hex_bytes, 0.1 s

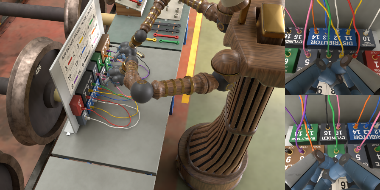R -225 1450 1539, -57 81 10, -71 -43 -55, 0, tips 0 28 135, -29 2 100, 0 27 179, -27 0 179. L -274 1450 1314, -56 81 15, 41 44 -80, 0, tips 0 -28 135, -29 -2 100, 0 -27 179, -27 0 179. Base. Camera 1705, -3 77 64, 100 4 0

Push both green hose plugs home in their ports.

7CD71176B800800800FFF8008008008008008008008008008008008007D38F8767800800800FFF800800800800800800800800800800800800800800800
